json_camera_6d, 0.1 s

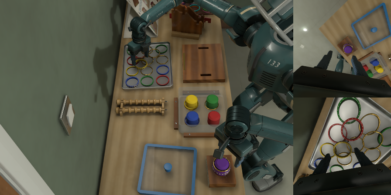R -32 -195 1642, 2 65 76, 74 -53 42, 75. L 268 189 1057, 9 62 78, -59 -60 55, 60. Base. Camera 1209, -8 -62 -78
{"right": {"position": [-0.032, -0.195, 1.642], "rotation": [-0.677, -0.552, 0.486, 0.735, -0.528, 0.425], "gripper": 0.075}, "left": {"position": [0.268, 0.189, 1.057], "rotation": [-0.804, 0.507, -0.310, -0.588, -0.597, 0.546], "gripper": 0.060}, "base": [0.000, 0.000, 0.000]}

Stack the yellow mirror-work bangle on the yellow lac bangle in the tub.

{"right": {"position": [-0.031, -0.185, 1.653], "rotation": [-0.679, -0.543, 0.494, 0.733, -0.543, 0.410], "gripper": 0.075}, "left": {"position": [0.268, 0.189, 1.057], "rotation": [-0.804, 0.508, -0.310, -0.588, -0.597, 0.546], "gripper": 0.060}, "base": [0.000, 0.000, 0.000]}
